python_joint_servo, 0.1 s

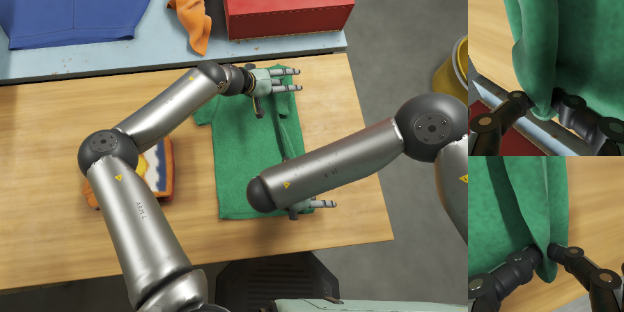R joints 101 -23 -122 97 -78 15 -73, 346 21 38, 5 -43 -90, 13 -89 44, 0, tips 0 -11 146, 23 83 143, 0 7 148, -23 78 145. L joints 76 38 -97 80 -32 5 44, 688 96 44, 36 -57 -74, 4 80 -60, 0, tips 0 11 145, 23 -77 145, 0 -7 148, -23 -78 145. Torso joints 705. Base. Camera 196 211 913, 30 0 -95, 3 -100 1
right.servo_j([1.765, -0.409, -2.123, 1.698, -1.357, 0.257, -1.273])
right.gripper.move(0.000)
right.move_thumb(0.000, -0.011, 0.146)
right.move_index(0.023, 0.083, 0.143)
right.move_middle(0.000, 0.007, 0.148)
right.move_ring(-0.023, 0.078, 0.145)
left.servo_j([1.325, 0.669, -1.694, 1.393, -0.557, 0.084, 0.776])
left.gripper.move(0.000)
left.move_thumb(0.000, 0.011, 0.145)
left.move_index(0.023, -0.077, 0.145)
left.move_middle(0.000, -0.007, 0.148)
left.move_ring(-0.023, -0.078, 0.145)
torso.move(0.705)
base.move(0.000, 0.000, 0.000)

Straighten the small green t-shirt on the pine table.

right.move_thumb(0.000, 0.006, 0.138)
right.move_index(0.023, 0.088, 0.140)
right.move_middle(0.000, -0.019, 0.134)
right.move_ring(-0.023, 0.079, 0.144)
left.servo_j([1.278, 0.699, -1.656, 1.392, -0.506, 0.130, 0.804])
left.move_thumb(0.000, -0.006, 0.137)
left.move_index(0.023, -0.078, 0.145)
left.move_middle(0.000, 0.018, 0.133)
left.move_ring(-0.023, -0.079, 0.145)
